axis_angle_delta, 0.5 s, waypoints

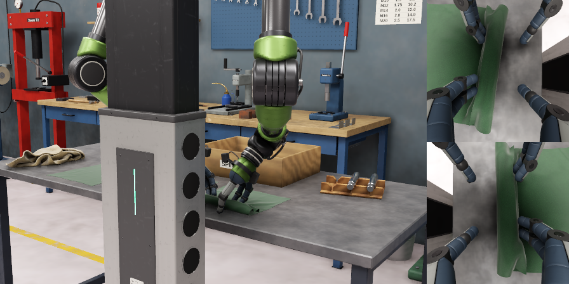R 149 -46 21, 4 42 -90, 100 1 4, 67, tips 0 -42 145, 12 42 146, -12 42 147. L 151 56 28, 4 -42 -91, -100 0 -4, 68, tips 0 43 146, 12 -42 147, -12 -42 147. Base. Camera -1058 -889 458, 79 59 -17, 60 -80 0

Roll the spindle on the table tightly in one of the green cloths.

right position: 0.9 0.0 0.4; rotation: -0.02 1.00 0.00 6.0; gripper: 3.1; thumb: 0.0 2.4 -0.3; index: 0.0 -2.1 -0.2; middle: 0.0 -2.0 -0.2
left position: 0.9 0.0 0.2; rotation: 0.00 1.00 0.00 5.6; gripper: 3.6; thumb: 0.0 -2.1 -0.3; index: 0.0 1.9 -0.2; middle: 0.0 1.8 -0.2
base: 0.0 0.0 0.0
